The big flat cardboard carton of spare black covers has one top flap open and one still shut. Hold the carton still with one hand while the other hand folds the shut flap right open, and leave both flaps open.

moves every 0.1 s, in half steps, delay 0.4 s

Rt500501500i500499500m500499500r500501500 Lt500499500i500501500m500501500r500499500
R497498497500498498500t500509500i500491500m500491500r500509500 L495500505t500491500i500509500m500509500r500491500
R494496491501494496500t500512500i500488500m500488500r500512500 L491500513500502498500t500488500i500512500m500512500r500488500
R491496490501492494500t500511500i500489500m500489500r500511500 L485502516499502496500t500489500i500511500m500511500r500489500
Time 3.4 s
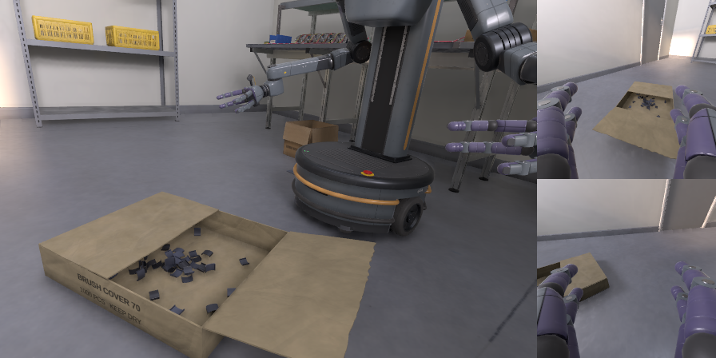C520 R462543614420531449447503585151t522413676i522587676m478587676r478413676e611473648 L604525388401514508508505600151t522588676i522412676m478412676r478588676e666475483

R489496488501492494500t500508499i500490499m500490499r500510499 L483502516499502496500t500492500i500511500m500511500r500489500
R486494485502492491500t500505500i500489500m500489500r500511500 L478504526499502496500t500495500i500511500m500511500r500489500
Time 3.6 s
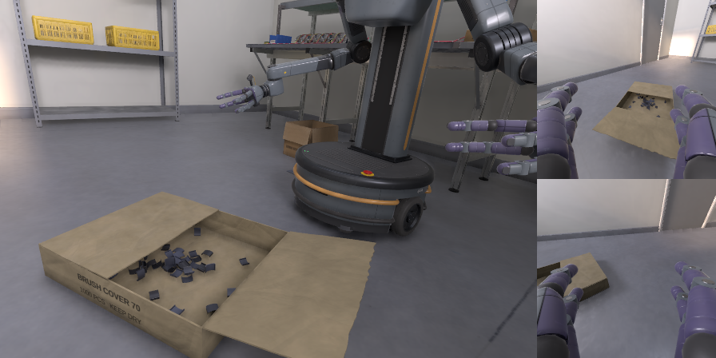C520 R462543613420532448447503584150t522415676i522585676m478585676r478415676e611473649 L603525388401514508508505600151t522585676i522415676m478415676r478585676e666475484

R483490480503488487500t500505500i500489500m500489500r500511500 L466506537499504494500t500495500i500511500m500511500r500489500
R478488468504482484500t500506500i500488500m500488500r500512500 L456506548498506492500t500494500i500511500m500511500r500489500
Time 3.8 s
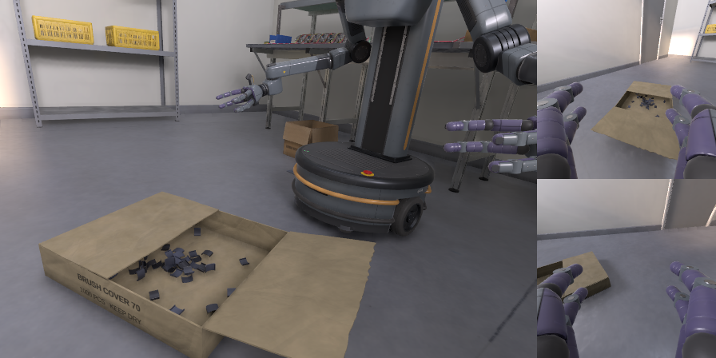C520 R461542612423534446444504583132t522424676i522576676m478576676r478424676e609472652 L602525390402516508509505599133t522576676i522424676m478424676r478576676e666476486

R471486458505478480500t500508500i500489500m500489500r500511500 L450508556500506490500t500493500i500511500m500511500r500489500
R469484448508476475500t500508500i500489500m500489500r500511500 L448510558500506490500t500492500i500511500m500511500r500489500
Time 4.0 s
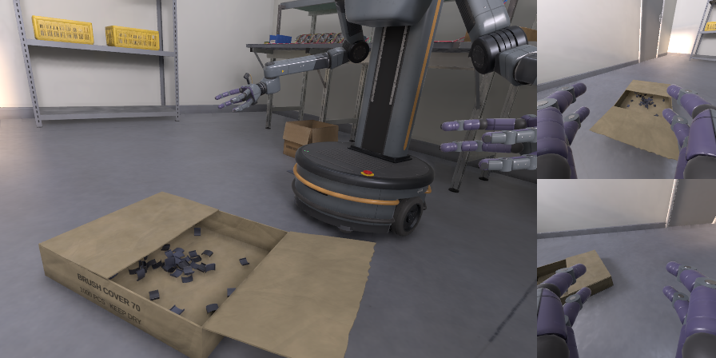C520 R459542610426536444442506581122t522428676i522569676m478569676r478431676e606472655 L600526392402517509510505599123t522572676i522430676m478430676r478570676e667477489

R470484446512476474500t500508500i500488500m500488500r500512500 L448510558498508490500t500492500i500512500m500512500r500488500
R472486443515478478500t500509500i500488500m500488500r500512500 L448510556498508490500t500491500i500512500m500512500r500488500
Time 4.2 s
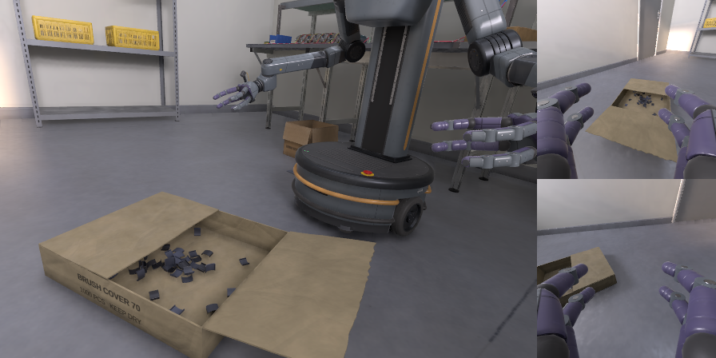C520 R457541607432541440437508577112t522431676i522563676m478563676r478437676e601471661 L595527398403521511513506599113t522569676i522437676m478437676r478563676e667479493

R474488438517478477500t500509500i500489500m500489500r500511500 L448512556498506490500t500491500i500512500m500512500r500488500
R475488432519480477500t500509500i500495500m500495500r500505500 L448514558500506490500t500491500i500512500m500512500r500488500
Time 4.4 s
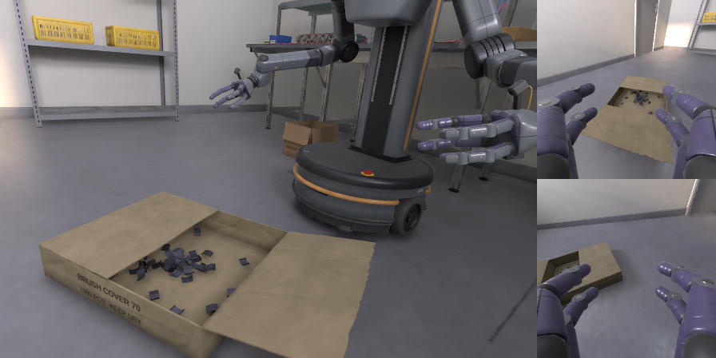C520 R454539601442549435431512571100t522437676i522556676m478556676r478444676e593472665 L589528404404525513515506599102t522564676i522443676m478443676r478557676e668481499

R476486430522480480500t500509500i500496500m500496500r500504500 L448514558500506490500t500491500i500512500m500512500r500488500
R481488424524480482500i500499500m500499500r500501500 L448514556498506490500t500489500i500512500m500512500r500488500
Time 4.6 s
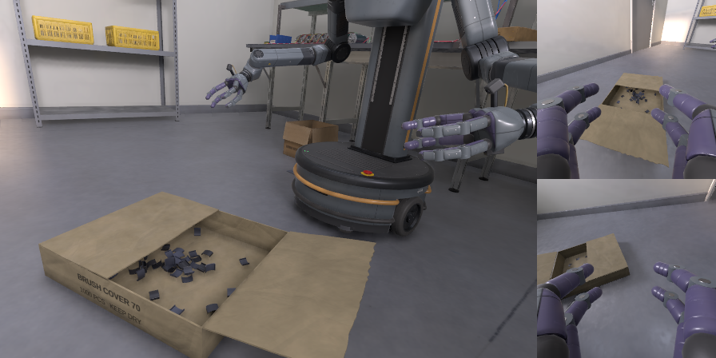C520 R451538594452557433426515565088t522442676i522549676m478549676r478451676e584473667 L583529411405529516518506598089t522559676i522450676m478450676r478550676e668482503

R484490419527480483500t500506499i500487498m500487498r500513498 L448514556498508490500t500488500i500512500m500512500r500488500
R487494413528482487500t500503500i500499500m500499500r500501500 L448514558498508490500t500488500i500506500m500506500r500494500
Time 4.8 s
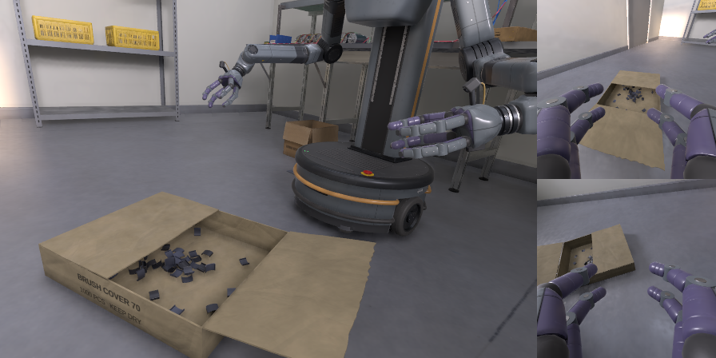C520 R449537587463566434422517560077t522447676i522544676m478544676r478456676e573475667 L577531417407532518521506598077t522553676i522457676m478457676r478543676e668483507

R490496408529482491500t500504500i500496500m500496500r500504500 L448516558498506490500t500488500i500505500m500505500r500495500
R496496400530482497500i500505501m500505501r500495501 L448518556498506490500t500495500
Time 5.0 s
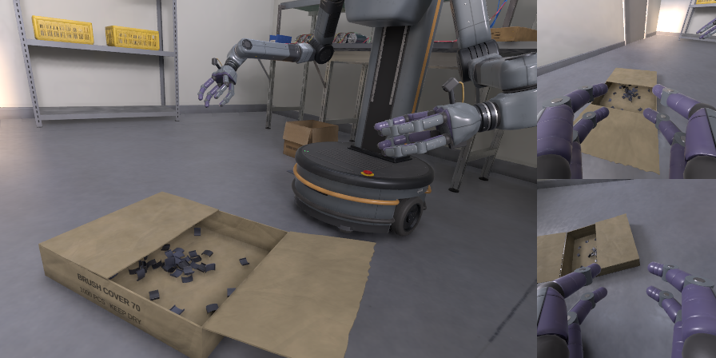C520 R447536579473574438419517556071t522453676i522543676m478543676r478457676e562476666 L572533424409536520523505597064t522547676i522464676m478464676r478536676e668484510

R499498397531484501500 L450518556500506490500t500493498i500513497m500513497r500487497
R507500393531484507500t500501500 L450518556500506490500t500495500i500501500m500501500r500499500
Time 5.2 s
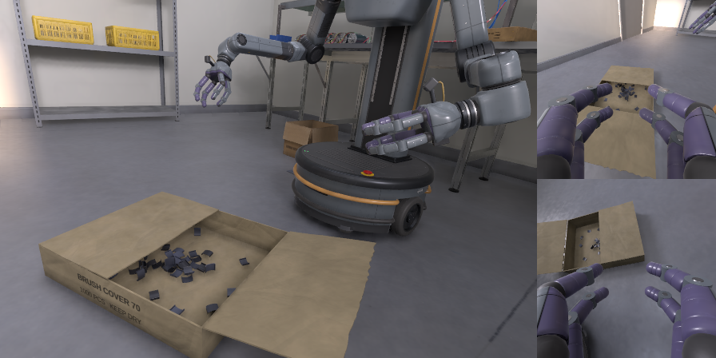C520 R446536569482581445416516552062t522455675i522537675m478537675r478464675e550476662 L566534430411540522526505596050t522539676i522470676m478470676r478530676e668484512

R510502390528484512500 L450518556498506490500t500492498i500509497m500509497r500491497
R514506391525486517500 L448518556497506488500t500498501i500494501m500494501r500506501
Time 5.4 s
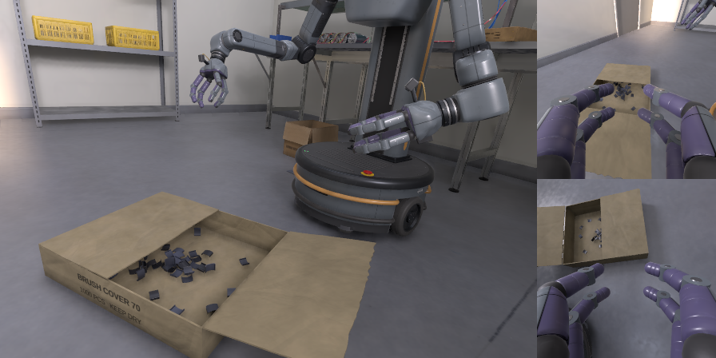C520 R445536559487588453413512547062t522457676i522539676m478539676r478462676e540477655 L560536437413543524529505596042t522533676i522472676m478472676r478528676e668485515

R517510393522488521500 L448520556497506488500
R521512394519488526500 L450520558498506490500
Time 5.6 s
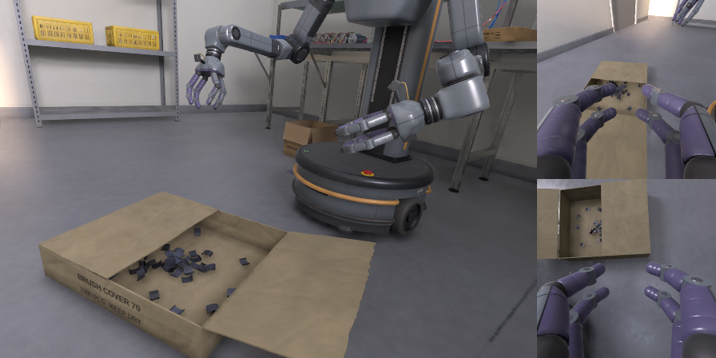C520 R446536547488592464410505543064t522458676i522541676m478541676r478459676e532478646 L555539443415547526531504595033t522530675i522478675m478478675r478522675e667485516

R524512397513486530500 L450520558500506490500
R526514403510486533500 L450522556500506490500
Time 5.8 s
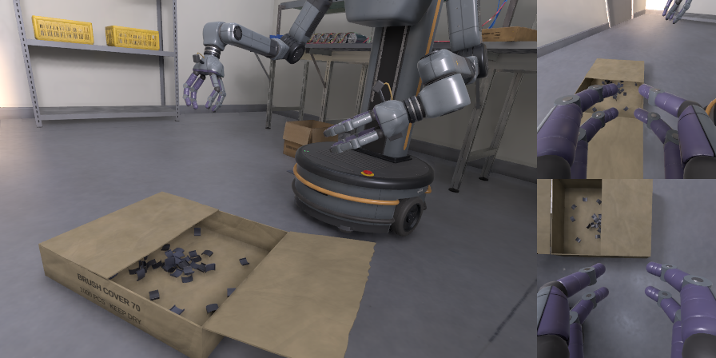C520 R447537535484595472407495537064t522458676i522541676m478541676r478459676e527478636 L549541450418551527534504594028t522526675i522479674m478479674r478521674e666485517

R525518409508488533500 L450522556498506490500
R526518415504488534500e509504454 L451520553498506490500
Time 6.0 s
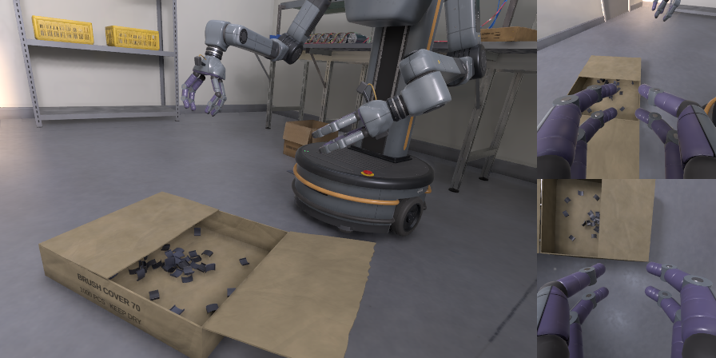C520 R448539524476595479407484532064t522458676i522541676m478541676r478459676e525479626 L543543456421554529536503593035t522528676i522473676m478473676r478527676e664486519

R526518422500486535500 L456520548498506492500
R527520425498486533500 L466516537499504494500
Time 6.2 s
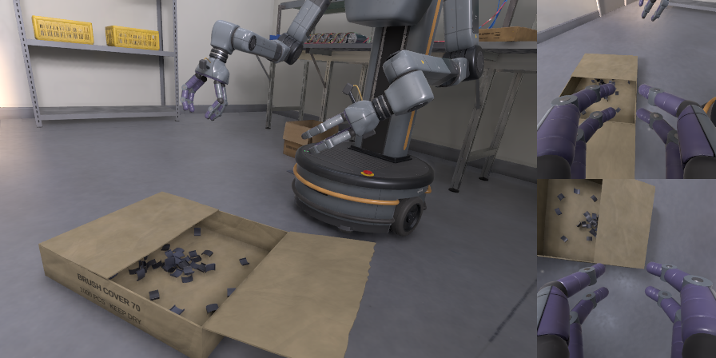C520 R451540513466592482408471526064t522458676i522541676m478541676r478459676e526480619 L538546463424557531538502592036t522528676i522473676m478473676r478527676e662487519

R526520430496488534500 L479510522499502494500
R525516442497488530500 L489506513499502496500
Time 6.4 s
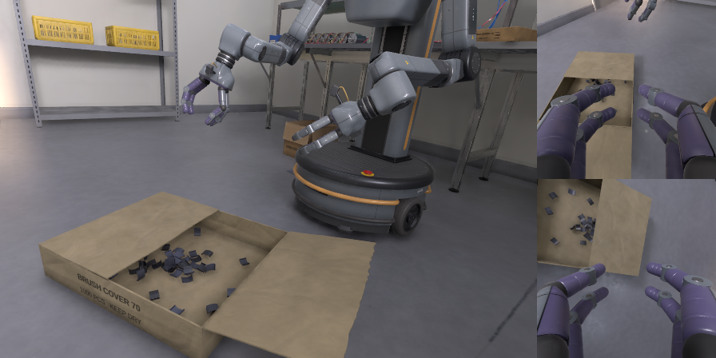C520 R453541503455588483411459521064t522458676i522541676m478541676r478459676e526480613 L532549469427560532541501591036t522528676i522473676m478473676r478527676e659488519

R519514458497490521500 L489504513
R512510472495494514500 L488504511500502498500
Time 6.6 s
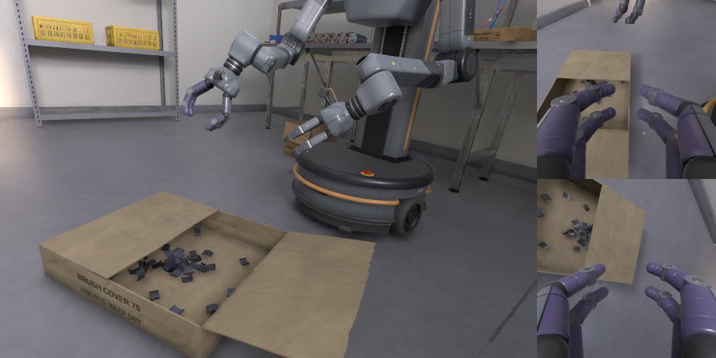C520 R455543495445581481417447516064t522458676i522541676m478541676r478459676e528480608 L528551473429562533542501591036t522528676i522473676m478473676r478527676e657488520

R508508484496496509500 L490504511
R507506488498496507500 L494502508
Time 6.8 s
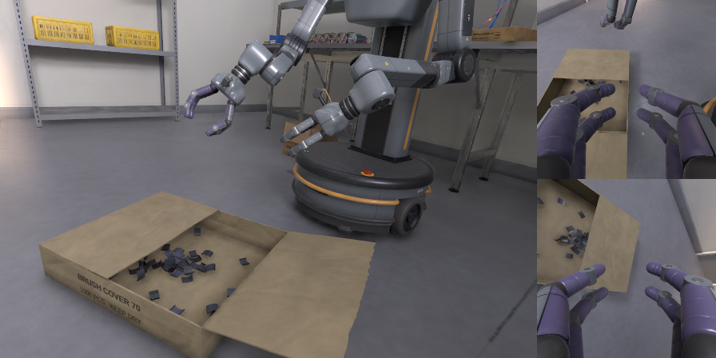C520 R457544488437574478423438513064t522458676i522541676m478541676r478459676e530481604 L527551475430563533543500590036t522528676i522473676m478473676r478527676e656488520

R505504488498496507500 L497502505
R505504488498496507500
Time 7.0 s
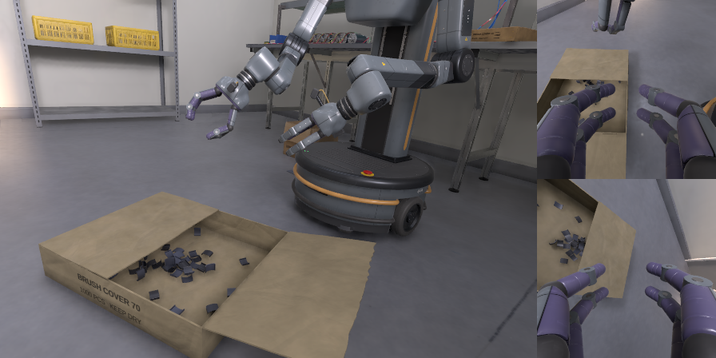C520 R458545484433570476426434512064t522458676i522541676m478541676r478459676e531481602 L526552476431564534544500590036t522528676i522473676m478473676r478527676e655489520

R505504488498498507500
R503504489499498506500
